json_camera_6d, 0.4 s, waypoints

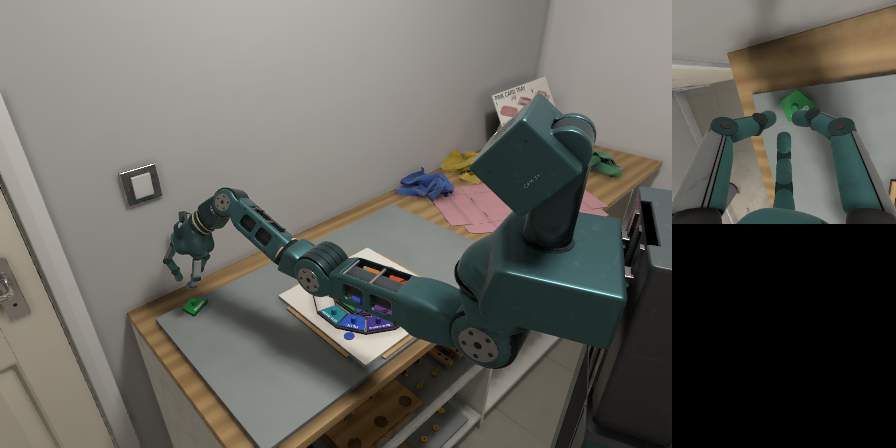R -359 131 1135, -26 83 49, 97 22 14, 22, tips 0 -20 152, 17 10 152, -17 10 152. Base. Camera 785, -4 -86 -51
{"arm": {"position": [-0.359, 0.131, 1.135], "rotation": [-0.005, -0.508, 0.861, 0.966, 0.219, 0.135], "gripper": 0.022, "thumb": [0.000, -0.020, 0.152], "index": [0.017, 0.010, 0.152], "middle": [-0.017, 0.010, 0.152]}, "base": [0.000, 0.000, 0.000]}

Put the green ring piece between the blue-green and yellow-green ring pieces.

{"arm": {"position": [-0.357, 0.187, 1.170], "rotation": [0.004, -0.508, 0.861, 0.966, 0.224, 0.128], "gripper": 0.015, "thumb": [0.000, -0.015, 0.152], "index": [0.013, 0.008, 0.152], "middle": [-0.013, 0.008, 0.152]}, "base": [0.000, 0.000, 0.000]}
